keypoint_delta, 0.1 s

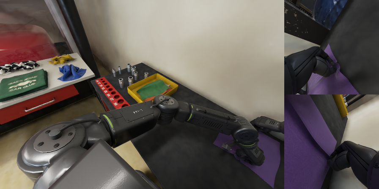R 630 508 256, 26 94 22, -62 -1 78, 0, tips 14 35 101, 14 48 104, 5 36 59, -8 34 53, -18 34 48. L 454 509 114, 20 97 16, -63 0 78, 0, tips 12 -31 103, 14 -44 102, 5 -37 59, -8 -34 53, -17 -33 48. Base. Head 36 44. Camera 520, 0 69 72, 100 0 0

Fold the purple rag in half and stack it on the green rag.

R502504499500499498500500498t500501500i501494498m500500497r500500499l500500498 L502502499499501499499501499t502494498i500501500m500500498r500500498l501500498
